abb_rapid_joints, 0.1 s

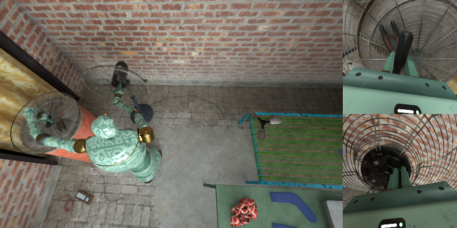R joints 63 -15 -67 37 -30 -73 -92, 713 18 1056, 98 -21 3, -20 -82 53, 9. L joints 108 76 -100 52 129 -114 13, 403 684 1083, 0 0 -100, 1 100 0, 26. Torso joints 379. Base. Camera -298 -416 2359, 40 -3 -91, -17 -99 -4
T_ROB_R: MoveAbsJ [62.5,-14.8,-67.0,37.3,-29.7,-72.5,-91.8], vmax, fine, tool0;
T_ROB_R: g_MoveTo 8.8;
T_ROB_L: MoveAbsJ [107.6,76.3,-100.3,51.9,129.1,-114.4,12.7], vmax, fine, tool0;
T_ROB_L: g_MoveTo 26.4;
Set_torso [378.7];
Set_base [0.0,0.0,0.0];

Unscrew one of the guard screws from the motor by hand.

T_ROB_R: MoveAbsJ [63.9,-14.0,-71.1,38.1,-25.5,-74.3,-118.3], vmax, fine, tool0;
T_ROB_R: g_MoveTo 0.0;
T_ROB_L: MoveAbsJ [107.6,76.4,-100.3,52.2,129.1,-114.4,12.8], vmax, fine, tool0;
T_ROB_L: g_MoveTo 0.4;
Set_base [0.2,0.1,0.0];
